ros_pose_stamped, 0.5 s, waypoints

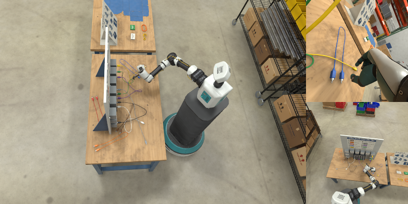R 216 -691 94, -35 -12 -93, -19 -96 20, 16, tips 15 25 124, 15 69 126, 6 44 74, -10 40 66, -22 39 60. Base. Camera 1114 273 1968, -37 -29 -88, -77 62 12
pose: {position: {x: 0.2164, y: -0.6910, z: 0.0944}, orientation: {x: 0.975, y: -0.110, z: -0.172, w: 0.082}}
gripper: {position: 0.0160}
thumb: {thumb_x: 0.0152, thumb_y: 0.0252, thumb_z: 0.1239}
index: {index_x: 0.0148, index_y: 0.0687, index_z: 0.1258}
middle: {middle_x: 0.0064, middle_y: 0.0437, middle_z: 0.0744}
ring: {ring_x: -0.0103, ring_y: 0.0399, ring_z: 0.0659}
little: {little_x: -0.0217, little_y: 0.0387, little_z: 0.0598}
base: {forward: 0.0000, left: 0.0000, turn_left: 0.000}

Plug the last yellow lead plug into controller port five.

pose: {position: {x: 0.1393, y: -0.7465, z: 0.0979}, orientation: {x: 0.934, y: -0.017, z: -0.357, w: 0.009}}
gripper: {position: 0.0155}
thumb: {thumb_x: 0.0153, thumb_y: 0.0253, thumb_z: 0.1239}
index: {index_x: 0.0146, index_y: 0.0691, index_z: 0.1258}
middle: {middle_x: 0.0063, middle_y: 0.0434, middle_z: 0.0742}
ring: {ring_x: -0.0104, ring_y: 0.0404, ring_z: 0.0660}
little: {little_x: -0.0214, little_y: 0.0386, little_z: 0.0600}
base: {forward: -0.0001, left: 0.0000, turn_left: 0.000}
